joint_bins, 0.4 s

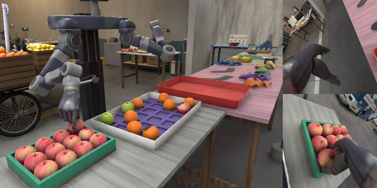R joints 73 43 -73 100 18 -82 43, 494 -393 877, 0 0 -100, 82 -57 0, 41, tips 15 8 125, 15 84 126, 6 45 63, -10 42 57, -22 42 51. L joints 42 71 55 118 -69 -97 -25, 43 577 1069, 0 0 -100, 50 -87 1, 96, tips 15 12 123, 21 -106 124, 4 -106 125, -13 -107 122, -28 -104 102. Torso joints 573. Base. Camera 1243 -681 1257, -72 62 -31, 66 75 -1

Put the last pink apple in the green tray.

130 123 125 126 124 133 127 69 128 128 128 128 128 128 128 128 128 128 128 128 128 128 128 128 128 128 128 128 128 128 255 128 128 128 128 128 128 128 128 128 128 128 128 128 128 128 128 128 128 128
